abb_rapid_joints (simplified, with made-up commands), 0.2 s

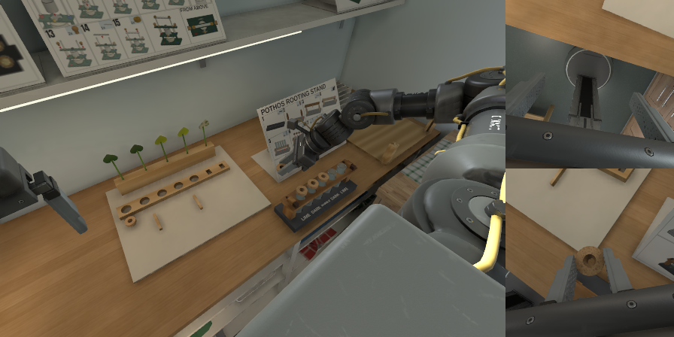R joints 90 86 -114 110 -34 3 -108, 459 -470 1068, 45 37 -82, 64 -77 0, 34. L joints 145 11 -113 121 -51 41 -157, 379 75 1349, 0 0 -100, 0 -100 0, 110. Torso joints 920. Base. Head -40 46. Camera 112 -52 1617, 53 -45 -72, -64 -77 0
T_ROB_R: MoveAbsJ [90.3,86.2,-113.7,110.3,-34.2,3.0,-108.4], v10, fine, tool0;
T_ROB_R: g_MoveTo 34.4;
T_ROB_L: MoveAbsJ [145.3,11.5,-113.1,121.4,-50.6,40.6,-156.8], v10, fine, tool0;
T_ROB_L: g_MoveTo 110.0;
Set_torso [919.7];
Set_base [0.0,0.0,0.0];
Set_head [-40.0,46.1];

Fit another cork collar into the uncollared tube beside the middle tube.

T_ROB_R: MoveAbsJ [91.2,92.6,-111.1,106.6,-39.6,10.0,-115.7], v300, fine, tool0;
T_ROB_R: g_MoveTo 26.3;
